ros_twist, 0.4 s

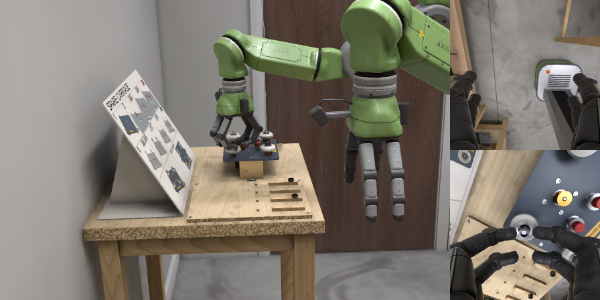R 583 -233 901, 0 0 -100, -85 -52 0, 18, tips 18 -17 130, 18 17 130, -18 17 130, -18 -17 130. L 385 364 1009, 0 0 -100, 0 -100 0, 126, tips 18 74 147, 18 -74 147, -18 -74 147, -18 74 147. Base. Camera 584 1164 1336, 2 -95 -30, -100 -1 -5

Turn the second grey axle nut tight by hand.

right_twist: {linear: {x: -0.018, y: -0.028, z: 0.000}, angular: {x: 0.00, y: 0.00, z: 1.88}}
right_gripper: {position: 0.018}
right_thumb: {thumb_x: 0.000, thumb_y: 0.000, thumb_z: 0.000}
right_index: {index_x: 0.000, index_y: 0.000, index_z: 0.000}
right_middle: {middle_x: 0.000, middle_y: 0.000, middle_z: 0.000}
right_ring: {ring_x: 0.000, ring_y: 0.000, ring_z: 0.000}
left_twist: {linear: {x: 0.000, y: 0.000, z: 0.000}, angular: {x: 0.00, y: 0.00, z: 0.00}}
left_gripper: {position: 0.126}
left_thumb: {thumb_x: 0.000, thumb_y: 0.000, thumb_z: 0.000}
left_index: {index_x: 0.000, index_y: 0.000, index_z: 0.000}
left_middle: {middle_x: 0.000, middle_y: 0.000, middle_z: 0.000}
left_ring: {ring_x: 0.000, ring_y: 0.000, ring_z: 0.000}
cmd_vel: {linear: {x: 0.000, y: 0.000}, angular: {z: 0.000}}
